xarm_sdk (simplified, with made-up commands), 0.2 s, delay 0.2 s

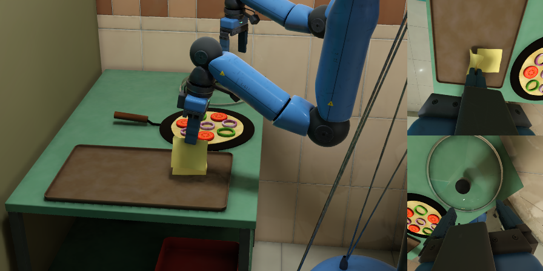R 640 -216 138, 0 0 -100, 0 -100 0, 94. L 408 321 117, 14 8 -99, 44 -90 -2, 4. Base. Camera -372 1337 786, 52 -72 -46, -81 -59 0
right.set_servo_cartesian([639.7, -215.5, 138.3, 180.0, 0.0, 0.0])
right.set_gripper_position(850)
left.set_servo_cartesian([407.6, 320.7, 117.4, -179.0, -9.1, 26.0])
left.set_gripper_position(39)
base.move(0.0, 0.0, 0.0)

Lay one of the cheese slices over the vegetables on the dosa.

right.set_servo_cartesian([639.9, -215.4, 138.0, 180.0, 0.0, 0.0])
left.set_servo_cartesian([410.2, 315.6, 117.2, -179.4, -8.9, 25.9])
left.set_gripper_position(60)
